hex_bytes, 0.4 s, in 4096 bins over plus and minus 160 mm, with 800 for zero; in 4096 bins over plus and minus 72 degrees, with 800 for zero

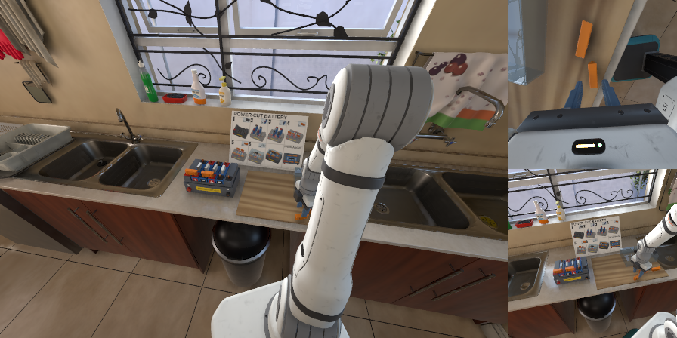R 197 607 442, -1 100 0, 22 1 -97, 36. Base. Camera 673, 0 66 75, 100 0 0

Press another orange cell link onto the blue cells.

828824827800800800ABF800800800
